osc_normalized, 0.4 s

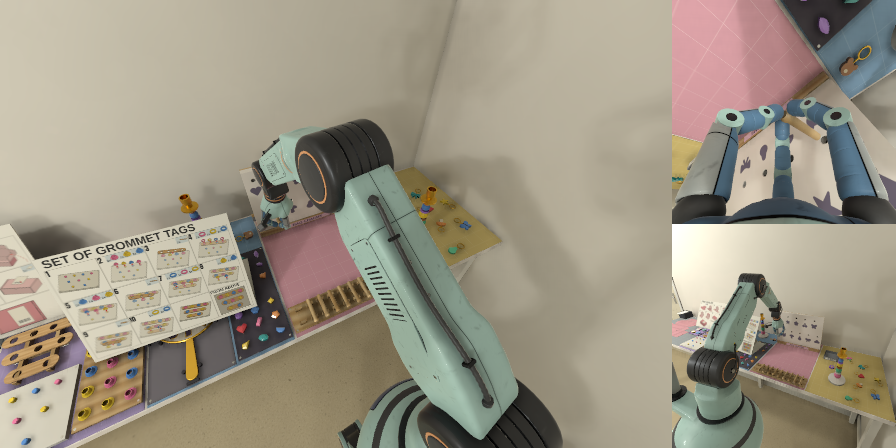R 648 101 946, 24 1 -97, 93 29 23, 9, tips 0 -9 144, 13 5 146, -13 5 145. Base. Head -25 47. Camera 42 176 1562, 62 -29 -73, -42 -91 0

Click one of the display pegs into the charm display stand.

[0.035, 0.002, -0.004, -0.002, -0.003, 0.007, 1.00, 0.000, 0.000, 0.000, 0.000, 0.000, 0.000, 0.000, 0.000, 0.000, 0.000, 0.000, 0.000, 0.000, 0.000]
